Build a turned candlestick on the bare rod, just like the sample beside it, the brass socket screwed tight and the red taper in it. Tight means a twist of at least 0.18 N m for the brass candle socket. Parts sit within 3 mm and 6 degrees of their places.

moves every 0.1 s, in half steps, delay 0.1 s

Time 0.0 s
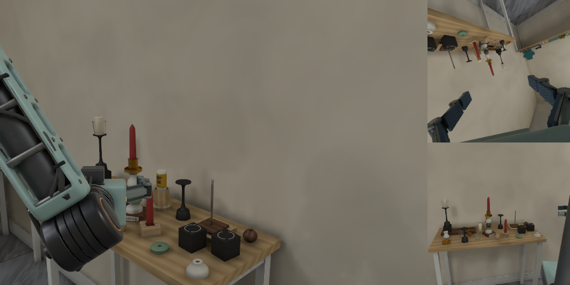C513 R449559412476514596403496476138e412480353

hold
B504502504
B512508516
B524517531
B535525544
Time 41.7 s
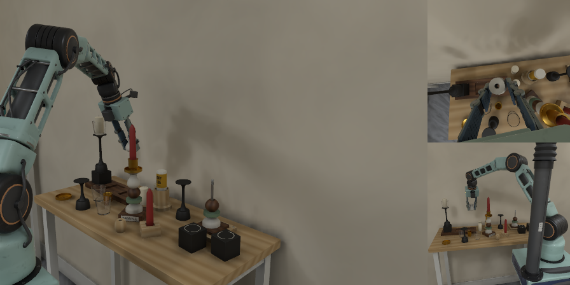C513 R427577571522592534584500446040e410497461

R587454461499506498500
R587456453499506498500
R584462448
R582466442500504500500
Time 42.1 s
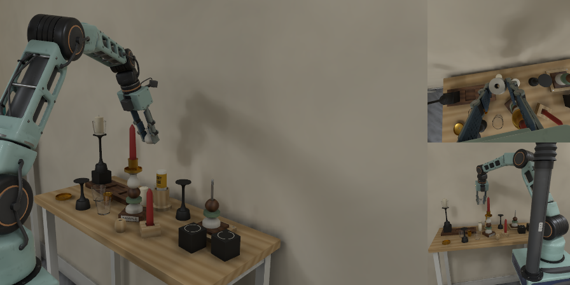C513 R446567562523591533582500442040e415492454

R579468439500506500500
R576472434498506501500
R574478428497506500500
R575480425500506500500
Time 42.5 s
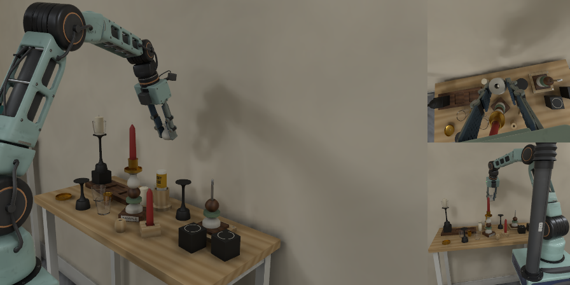C513 R463561549524592532580500439040e419488444

R572480425500506500500
R574480424
R572482425497504500500
R573488427497508500500
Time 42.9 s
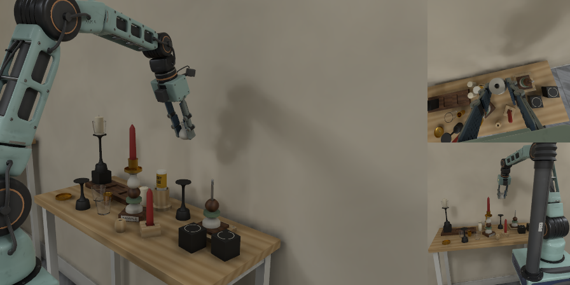C513 R480556532525591532578500437040e420484434

R572500425500508500500
R570522429500506500500
R559542439500504500500
R543560457499504498500
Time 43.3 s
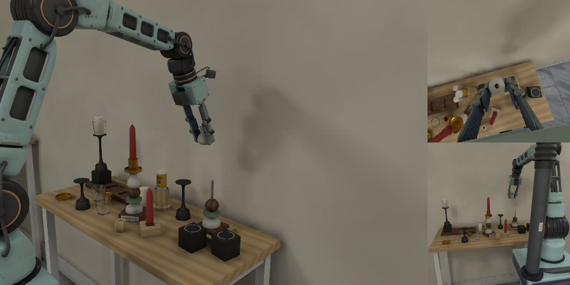C513 R495558517527591530574500433040e422482427

R526564472
R511560485
R505548494
R502534499
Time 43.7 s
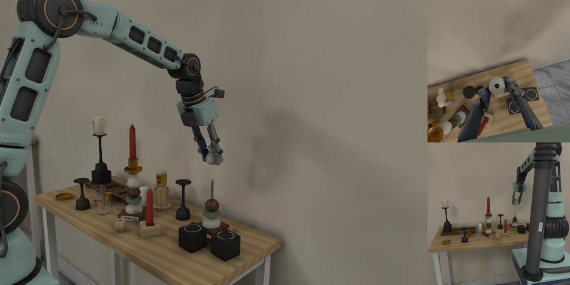C513 R500572511528591530573500432040e424482427

R500522500
hold
R500502500
hold
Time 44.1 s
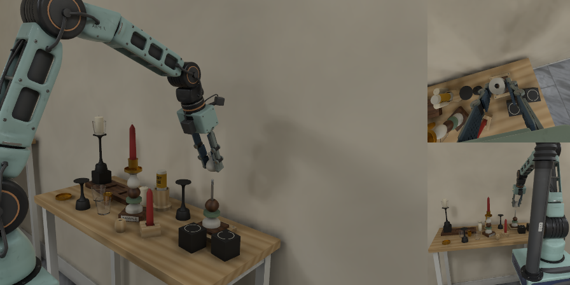C513 R500576511528591530573500432040e425483428

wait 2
R500520500
R500538503
R500538503
R500524500
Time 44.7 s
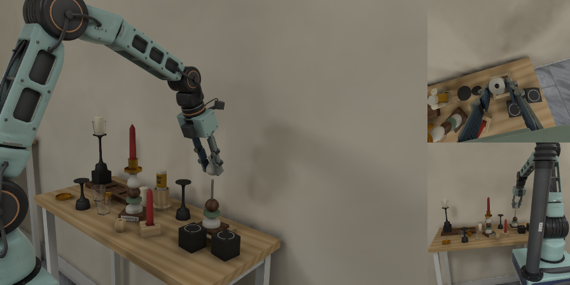C513 R500580511528591529573500432040e426484429

R499520498
R500524500
R500540500
R500556500
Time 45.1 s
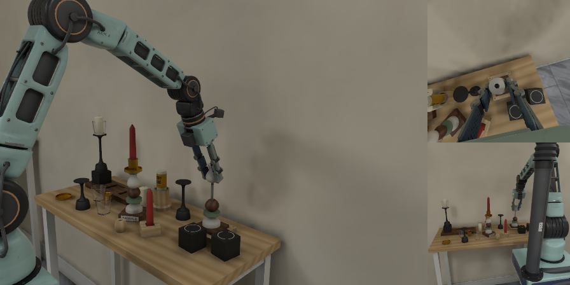C513 R500585511528591530573500432040e428485430

R502556499
R502544499
R499532498
R499524498500500500519
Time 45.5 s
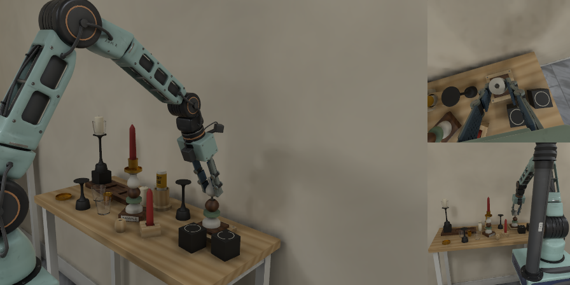C513 R500596511528591530573500432040e431487434

R500514500
hold
hold
hold
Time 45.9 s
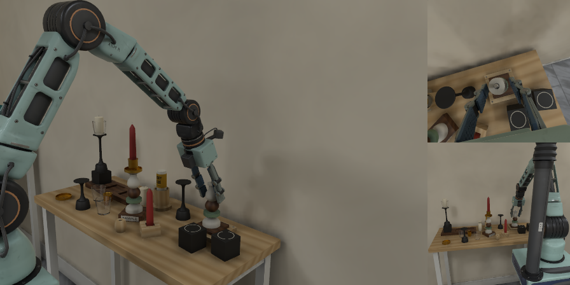C513 R500600511528591530573500432059e432488435

hold
R493476493
R487448485
R485420482
R484410487498498501521
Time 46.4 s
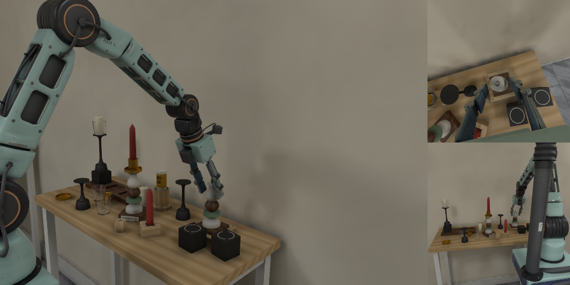C513 R499594510528591530573500432059e429485432

R460420499498496501500
R431440507498492501500
R409468513498484501500
R400488511500476500500
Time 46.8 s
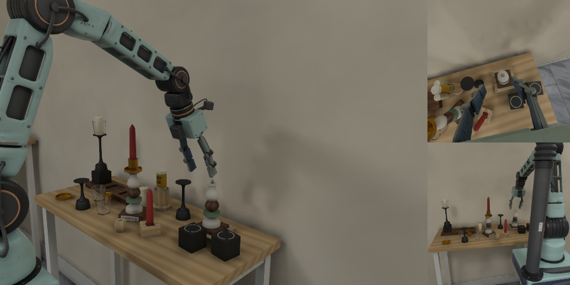C513 R490577509527592530576499434078e420481424

R396502512501474502500
R396506512500478503500
R396508515498480501500
R394508513498480501500
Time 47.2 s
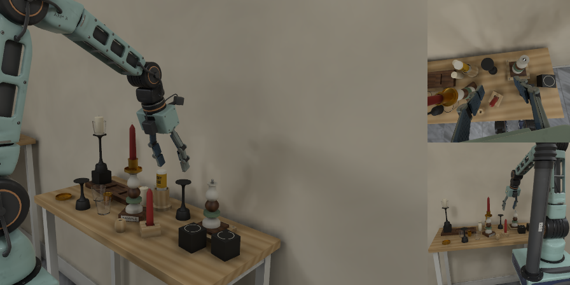C513 R468576511521592534586500448080e411478418

R396508512498480501500
R396508515498480501500
R399510520500482503500
R398512525501480502500
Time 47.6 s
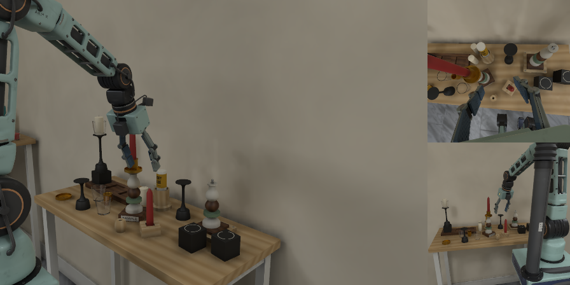C513 R445578514516592536592499461080e405477414

R403514532500480500500
R402516537498480501500
R403518544498480501500
R409518547501480502500
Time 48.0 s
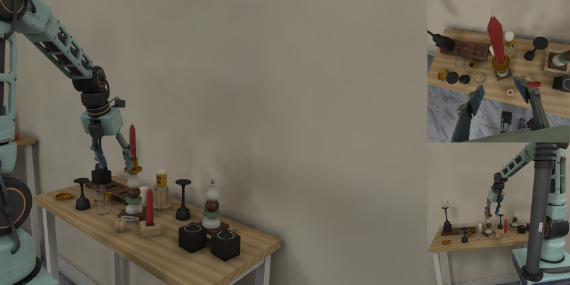C513 R423581521511592538597499475080e404477416

R412520552501480502500
R414520558501480502500
R416522562500482503500
R417522563501482502500
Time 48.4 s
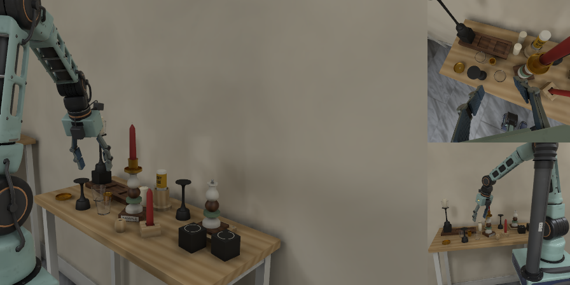C513 R404585532505592538599499490080e406479427

R418524565500480500500
R418522565500480500500e506532574
R420524564501478502500
R420526564501476502500
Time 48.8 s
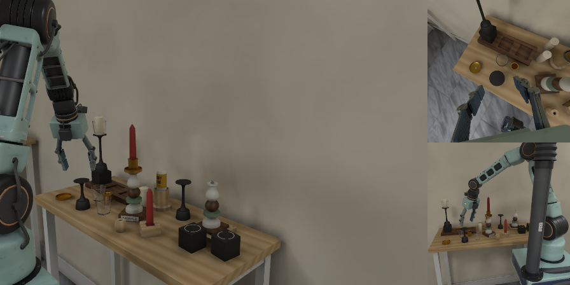C513 R386590545499593538600499504080e407485443

R419530562501478502500
R424536559501482502500
R444554549503488500500
R465574537503494500500
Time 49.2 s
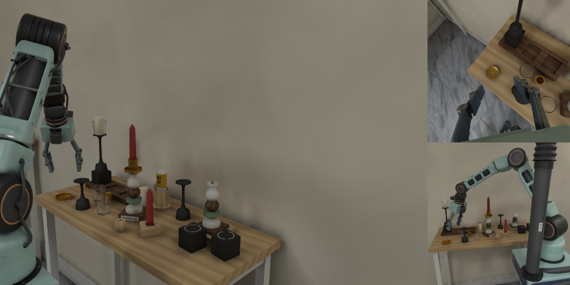C513 R369597558493593537598500519080e405495459

R484570526501498502500
R495552518
R501526509
hold
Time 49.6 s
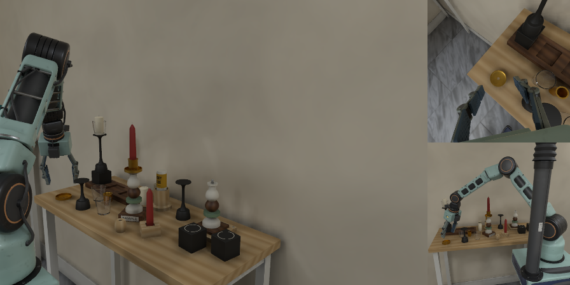C513 R364611565491593537598500522080e402503469

R500500500
hold
hold
hold
R496522508
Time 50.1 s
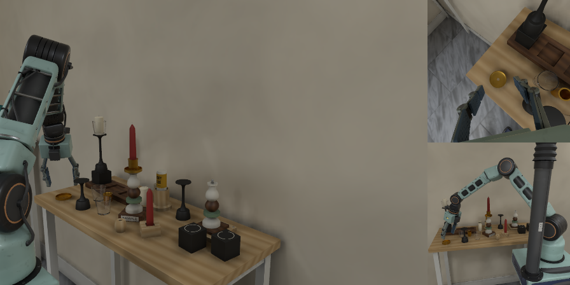C513 R364612565491592537598500522080e402504469

R490544517
R491554521
R493548522
R494538516
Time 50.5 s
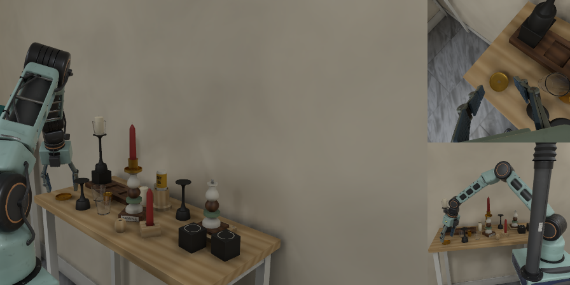C513 R362619568491593537598500522080e400509474

R497528510
R499514506
R500504503
hold
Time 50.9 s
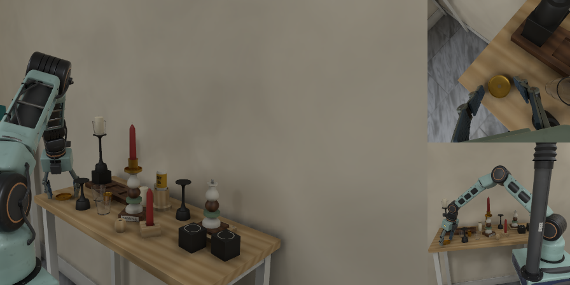C513 R362626571491593537598500522080e399513477

R500498500500500500460
R500500500500500500460
R500500500500500500460
R500500500500498500460
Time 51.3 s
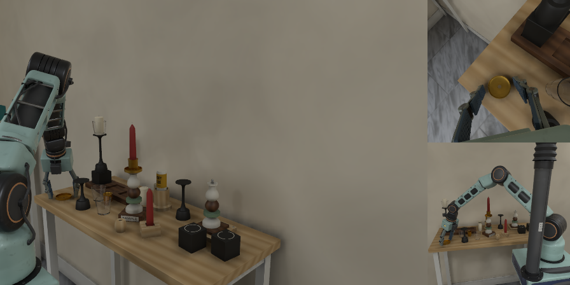C513 R362626571491593537598500522071e399513477

R500500500500498500460
R500500500500500500490
R500500500500502500490
R500500500500500500490
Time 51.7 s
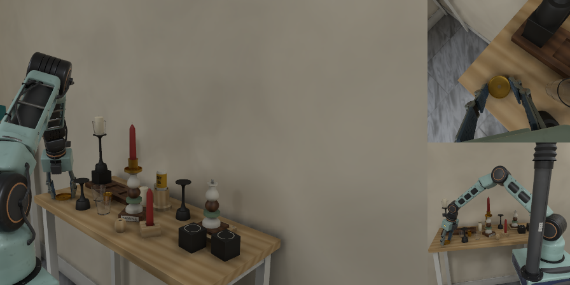C513 R362626571491593537597500522056e399513477

hold
hold
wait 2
Re511502502
Re526508506
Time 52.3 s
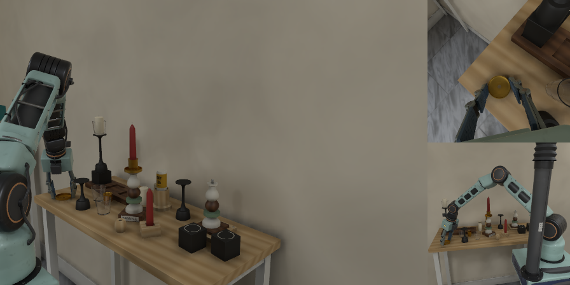C513 R362626571491593537597500522056e399513477

Re539514510
Re545520512
Re547524511
Re547526511
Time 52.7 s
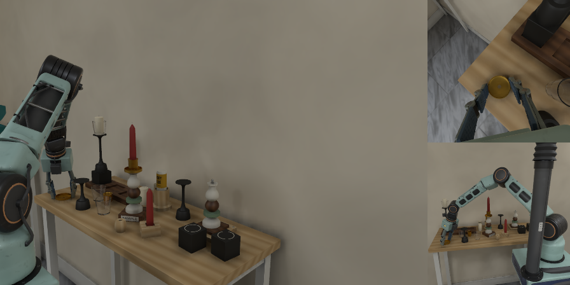C513 R362626571491593537597500522056e406516479

Re548530513
Re548534513
R500480500502500499500e534518503
R500452500e518492490
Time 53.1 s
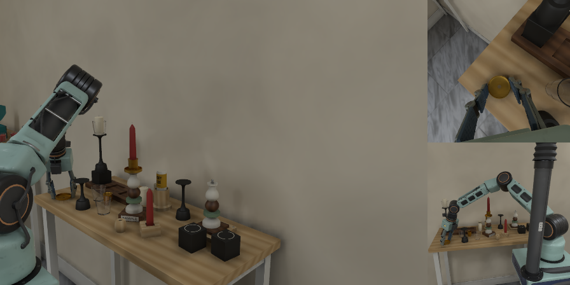C513 R362626571491593537597500522056e416522482

R498426501
R501412502
R507406493498502501500
R518404480500506500500
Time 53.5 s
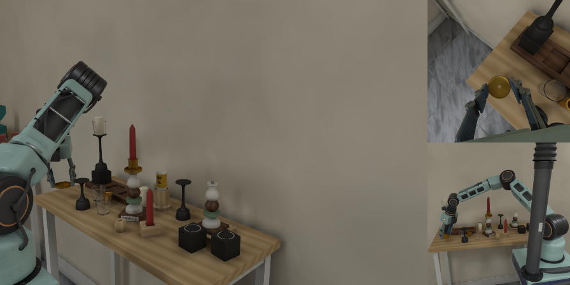C513 R362612571492592537597500522056e419518478

R537418459500510500500e525444448
R555438439500516500500e537438435
R571458428498520501500e535434424
R575468423497522500500e525436417
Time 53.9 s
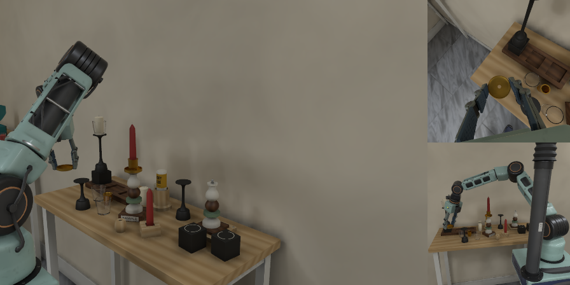C513 R369594563494592539599500515056e424506467

R574472421497520500500e519442413
R576474420499520498500e514446409
R577476421497520500500e506448408
R576476420497518500500e496452405
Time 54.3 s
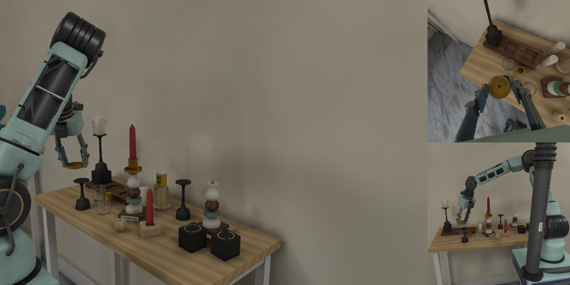C513 R385587546500592539600500500056e428492448

R577476421497518500500e489456400
R577476421498518501500e479462400
R575478430498518501500e471468410
R572482442497518500500e471478427
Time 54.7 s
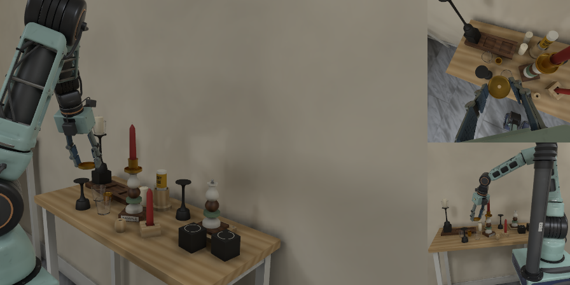C513 R402582529505592538599501487056e425483426

R570484450497516500500e475486440
R574484455499516498500
R579484459500516500500
R591486466500518500500
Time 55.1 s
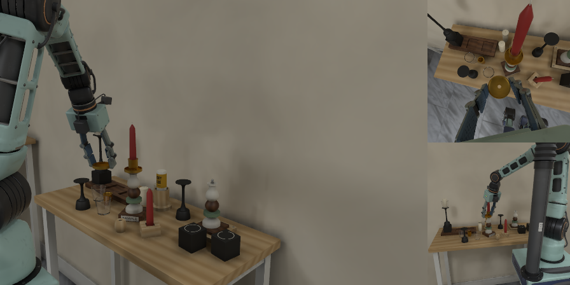C513 R417578518510592537597500474056e420479412

R602486472500518500500
R607486481499520498500
R610488489499520498500
R609490494499518498500
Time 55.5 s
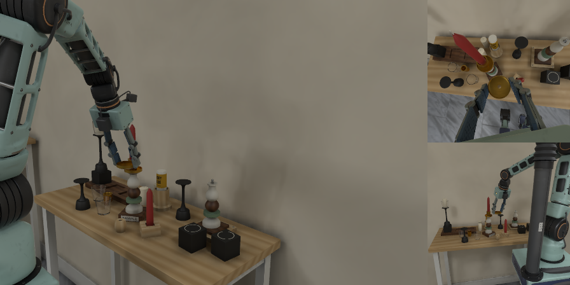C513 R439575512514592536592501462056e426480404

R611490498500518500500
R612490499500520500500
R610490501500520497500
R612490502500518497500
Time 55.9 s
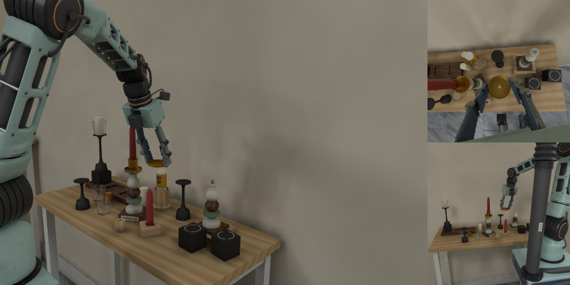C513 R462573511518593533586501449056e433482406

R609492502500518497500e551522513
R602492499500518497500e550524511
R589492501502516499500e540522511
R572492501502512499500
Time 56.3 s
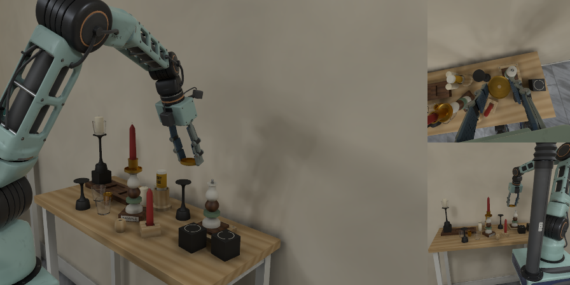C513 R486571511523593529579500438056e443487409

R559494500500510497500
R542496500500508497500
R526498502
R514498500500502500500
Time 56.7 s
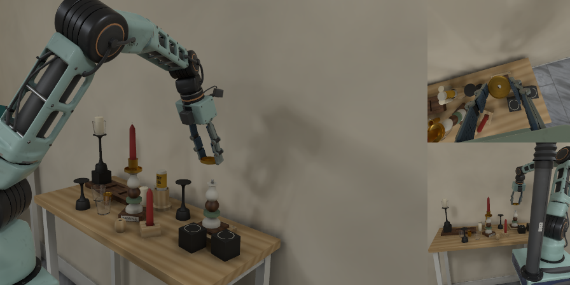C513 R499570511526592528574500432056e449491411

hold
hold
hold
hold
hold
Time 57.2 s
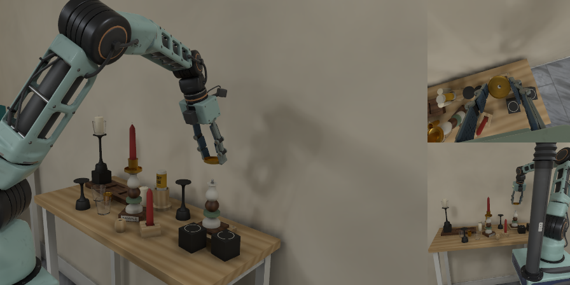C513 R501570511526592528573500432056e450491411

R500500500
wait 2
R498528501
R500554503
R500558503
R497546500
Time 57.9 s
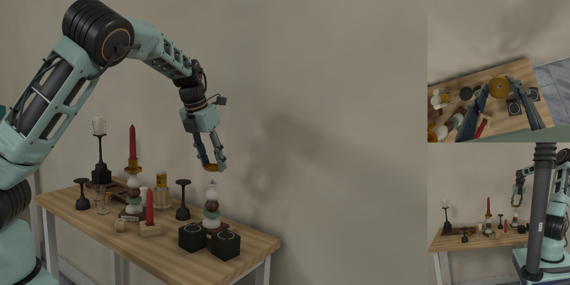C513 R501577512526593528573500432056e451492412

R499534498e513508501
R500526500
R500520500
R498518501
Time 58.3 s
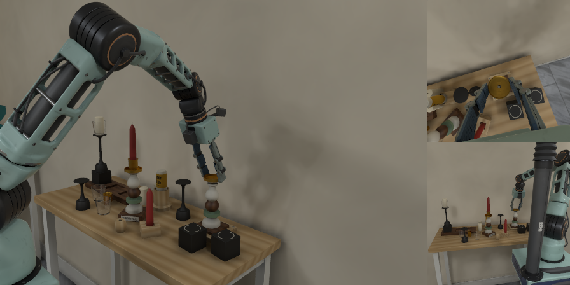C513 R501584512526592528573500432056e453494413

R500512500
hold
hold
R500502497500500500520
hold
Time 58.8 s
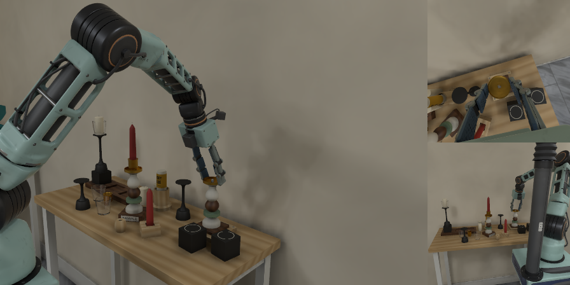C513 R501586512526592528573500432056e454494414

hold
hold
hold
hold
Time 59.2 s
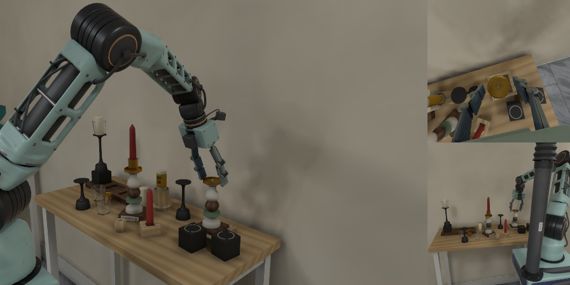C513 R501586512526592528573500432077e454494413

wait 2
R493474493
R481452487
R459450483497492500500
R436468486494484499500
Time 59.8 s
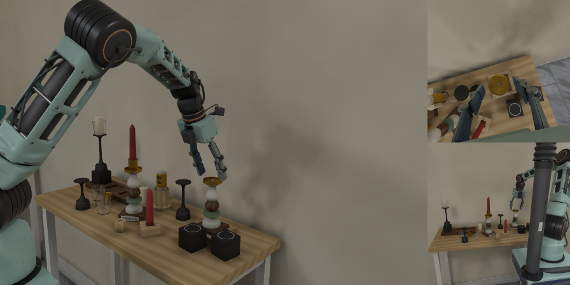C513 R499581510526592528573500432077e450492411

R414486489493476500500e467480481
R399502493491470501500e474486484
R393510494490466502500e475488488
R392510496488466501500e474488494
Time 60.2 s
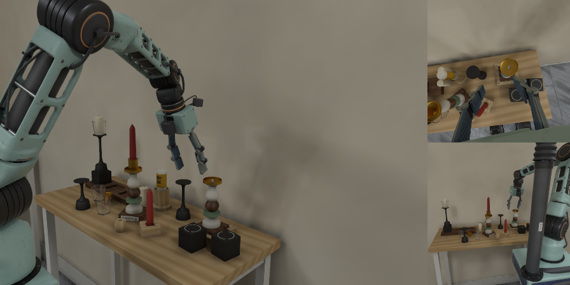C513 R482577508522594528583497445077e442487407

R391510494490466500500e477488494
R393510494491466501467
R393510494490466502500
R393510494490468502500
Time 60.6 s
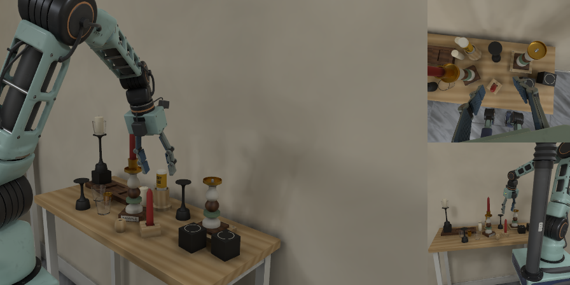C513 R458579506516595526594493468075e436484406

R394510496491466501500
R396510498491466501500
R404510506488466501500e508506529
R413512515488464501500e517510545
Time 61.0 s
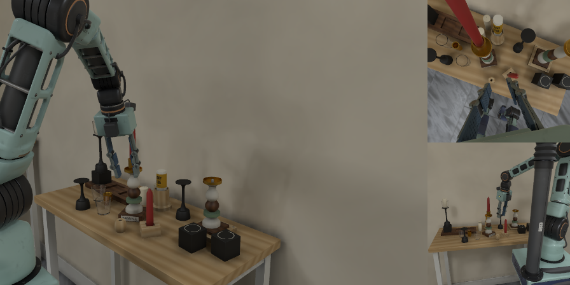C513 R435581505510597522599491493044e433483408

R425514526490464502500e522514555
R433516537491466501500e527522569
R441518559491466501500
R450522575491464501500
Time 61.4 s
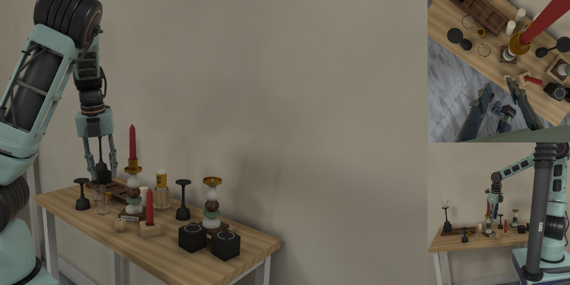C513 R418584510505599516598492520044e437486420

R462524588490464500500
R473526597490464500500
R484528602493466500500
R492526603493468500500e504582607
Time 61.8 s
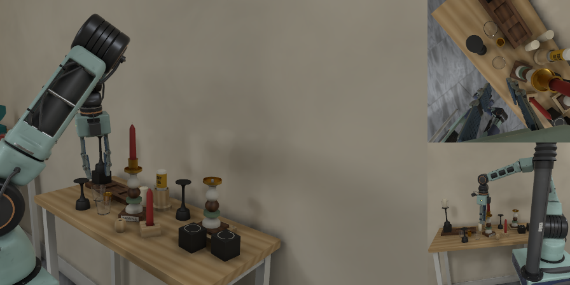C513 R409589529501600508589495546044e443498445

R493524605493468500500
R494528602493468500500
R495534587494472499500
R496540564497478500500
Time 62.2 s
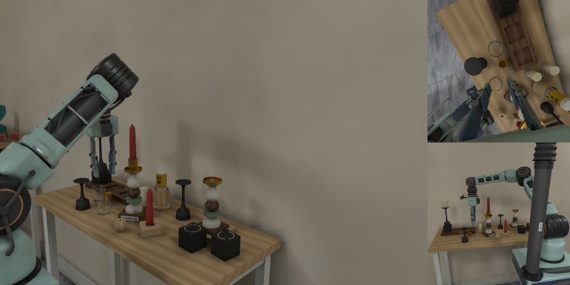C513 R408596551500600501575500566044e440516468

R498544538500486500500
R498544518
R500528507
hold
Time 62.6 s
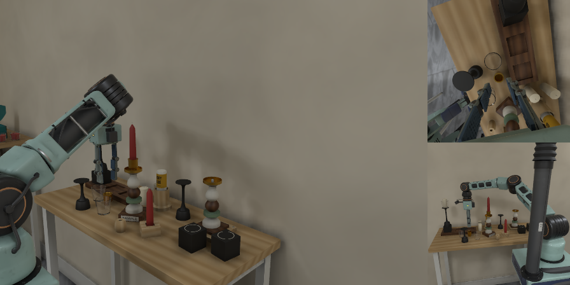C513 R407605560500600498567501574044e435527478

hold
hold
hold
R497522500
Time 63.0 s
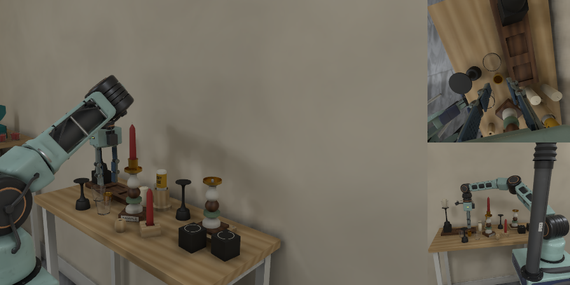C513 R407607560500600499567501574044e436527478

R497546500e511520505
R497560500e512526506
R500554500e507522507
R497544500e503516505
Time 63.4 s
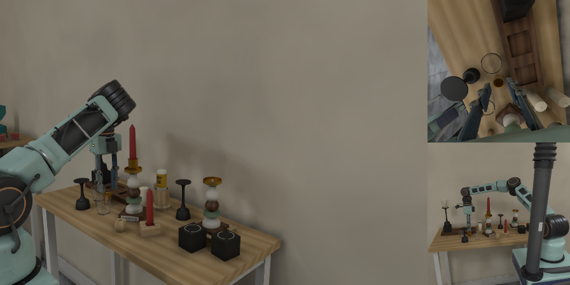C513 R407615560500600499567501574044e437530479

R498530501e504512502
R500514500
hold
hold
